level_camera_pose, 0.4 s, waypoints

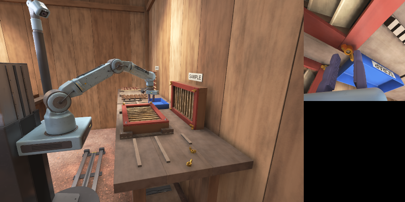R -17 282 1225, 0 100 0, -88 0 47, 27. Base. Camera 391, 0 23 97, 100 0 0
R496571556500600500412500547027 B500500500

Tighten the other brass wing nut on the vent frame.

R497575556500600500413500550027 B500501500
